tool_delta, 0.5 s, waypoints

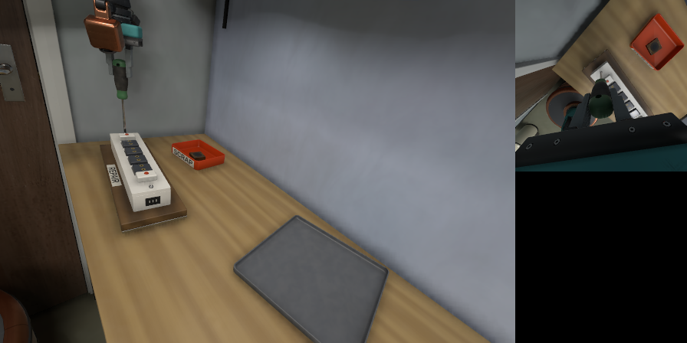R -370 123 710, 1 100 0, 99 0 17, 33. Camera 389, 9 45 89, 98 -19 0

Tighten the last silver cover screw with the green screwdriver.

R500499494500500389491
